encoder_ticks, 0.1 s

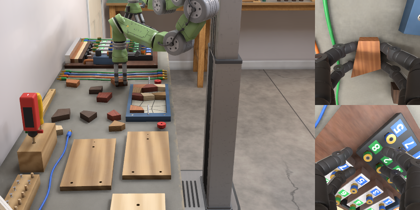R joints 56 -19 73 55 124 142 -71, 307 -533 128, 0 0 -100, -76 65 0, 45, tips 19 -31 147, 18 30 147, -18 30 147, -18 -30 146. L joints -35 -29 51 80 45 -127 -4, 342 12 24, 0 0 -100, -9 100 0, 34, tips 19 26 146, 18 -24 146, -18 -31 147, -18 30 147. Torso joints 802. Base. Camera 176 1808 679, 0 -92 -40, -100 0 0
2684,1837,2880,2676,3464,3663,1243,45,19,-31,147,18,30,147,-18,30,147,-18,-30,146,1644,1713,2632,2956,2558,603,2000,34,19,26,146,18,-24,146,-18,-31,147,-18,30,147,802,0,0,2048

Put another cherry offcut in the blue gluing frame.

2684,1837,2880,2676,3465,3663,1243,45,19,-32,147,18,31,147,-18,30,147,-18,-29,146,1645,1705,2652,2958,2572,581,2014,30,19,25,145,18,-22,145,-18,-22,145,-18,22,145,802,0,0,2048
